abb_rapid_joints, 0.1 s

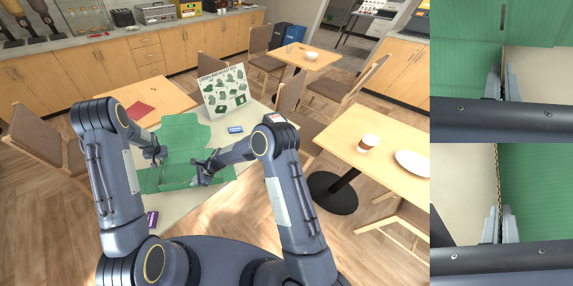R joints -30 70 -4 87 45 33 63, 413 178 50, -18 58 -79, 95 30 0, 3. L joints 8 45 -21 96 -8 18 1, 523 382 58, 26 8 -96, -29 96 0, 3. Torso joints 568. Base. Camera 51 13 780, 65 10 -75, 15 -99 0
T_ROB_R: MoveAbsJ [-30.1,70.0,-4.0,86.8,45.1,33.4,62.7], vmax, fine, tool0;
T_ROB_R: g_MoveTo 2.7;
T_ROB_L: MoveAbsJ [7.6,44.9,-21.2,95.9,-7.8,17.8,1.3], vmax, fine, tool0;
T_ROB_L: g_MoveTo 2.8;
Set_torso [568.5];
Set_base [0.0,0.0,0.0];

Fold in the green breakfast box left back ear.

T_ROB_R: MoveAbsJ [-30.3,69.9,-3.8,86.9,45.7,31.7,62.6], vmax, fine, tool0;
T_ROB_R: g_MoveTo 0.0;
T_ROB_L: MoveAbsJ [6.9,43.4,-22.4,105.3,-8.5,3.4,1.5], vmax, fine, tool0;
T_ROB_L: g_MoveTo 4.2;
Set_base [0.0,-0.2,0.0];
